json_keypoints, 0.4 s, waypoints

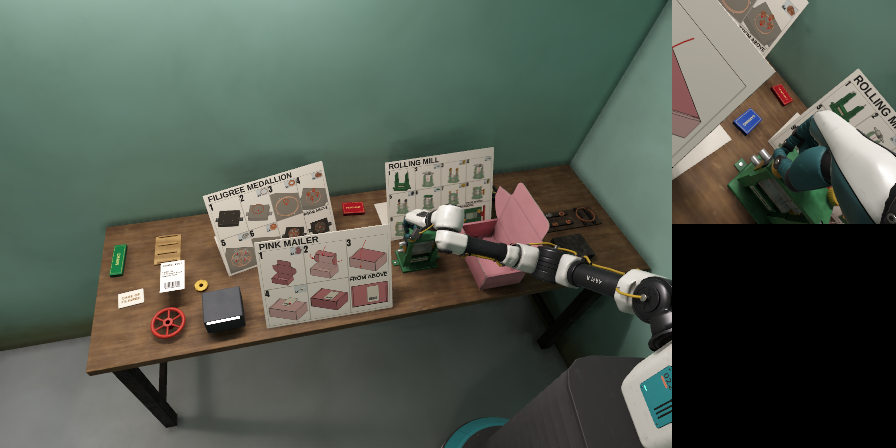R 468 -602 179, 1 0 -100, 56 -83 1, 0, tips 25 52 115, 16 60 124, 7 45 62, -11 43 56, -22 42 51. Base. Camera 722 290 1319, 0 -63 -77, -100 -3 3
{"arm": {"points": [466.9, -601.1, 299.4, 462.5, -593.4, 179.3, 473.8, -609.9, 179.5], "thumb": [24.6, 52.4, 115.4], "index": [16.1, 60.5, 124.2], "middle": [6.7, 44.7, 62.3], "ring": [-10.5, 43.0, 55.8], "little": [-21.9, 41.6, 50.9]}, "base": [0.0, 0.0, 0.000]}

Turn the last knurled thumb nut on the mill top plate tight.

{"arm": {"points": [460.9, -599.6, 309.6, 441.7, -571.9, 189.5, 479.7, -628.4, 189.7], "thumb": [12.2, -0.6, 122.6], "index": [16.3, 86.6, 125.4], "middle": [6.7, 43.6, 70.5], "ring": [-10.0, 40.3, 60.5], "little": [-21.0, 39.0, 55.0]}, "base": [-1.0, 0.6, -0.001]}
